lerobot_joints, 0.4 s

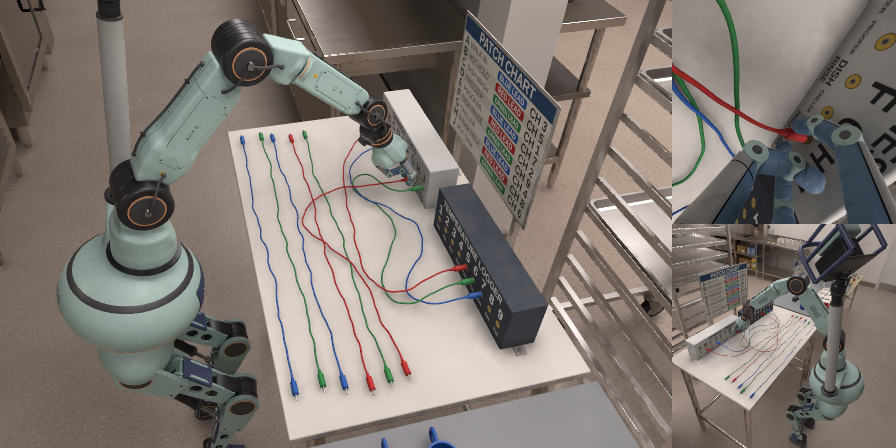R joints -10 26 96 -14 23 21, 597 94 55, 43 1 -90, 90 1 43, 29, tips 0 28 101, 17 9 146, -17 9 146. Torso joints 222. Base. Camera 131 -1050 1037, 18 71 -68, 97 -24 0
{"j1.pos": -10.4, "j2.pos": 26.4, "j3.pos": 96.1, "j4.pos": -14.3, "j5.pos": 23.1, "j6.pos": 21.1, "grip.pos": 20, "thumb_x.pos": 0.0, "thumb_y.pos": 28.3, "thumb_z.pos": 101.2, "index_x.pos": 17.0, "index_y.pos": 9.3, "index_z.pos": 146.1, "middle_x.pos": -16.8, "middle_y.pos": 9.0, "middle_z.pos": 146.0, "t1.pos": 222.5, "forward.pos": 0.0, "left.pos": 0.0, "turn_left.pos": 0.0}

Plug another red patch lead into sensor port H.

{"j1.pos": -10.6, "j2.pos": 25.9, "j3.pos": 97.4, "j4.pos": -15.4, "j5.pos": 22.5, "j6.pos": 22.7, "grip.pos": 19, "thumb_x.pos": 0.0, "thumb_y.pos": 28.2, "thumb_z.pos": 102.2, "index_x.pos": 12.9, "index_y.pos": 7.3, "index_z.pos": 146.6, "middle_x.pos": -12.5, "middle_y.pos": 7.4, "middle_z.pos": 147.0, "t1.pos": 222.5, "forward.pos": 0.0, "left.pos": 0.0, "turn_left.pos": 0.0}
